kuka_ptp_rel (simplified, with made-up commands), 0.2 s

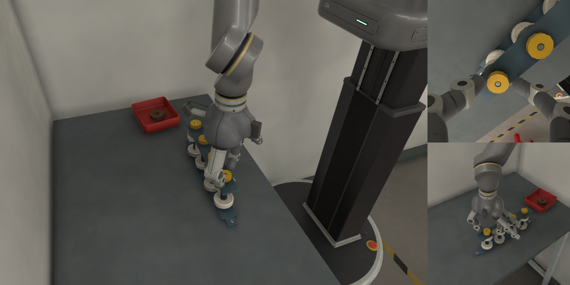R joints 4 54 29 113 -65 33 -164, 505 170 122, 0 0 -100, -74 -67 0, 36, tips 0 -31 176, 30 122 159, 0 28 178, -30 125 157. Torso joints 951. Base. Camera 725 641 629, -29 -72 -63, -94 35 2

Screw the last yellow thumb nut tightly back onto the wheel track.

PTP_REL {A1 -0.01, A2 0.02, A3 0.01, A4 -0.01, A5 -0.06, A6 0.03, A7 -0.48}
GRIP(35.1)
SET_thumb({thumb_x 0.0, thumb_y 1.9, thumb_z 0.0})
SET_middle({middle_x 0.0, middle_y -1.3, middle_z 0.0})
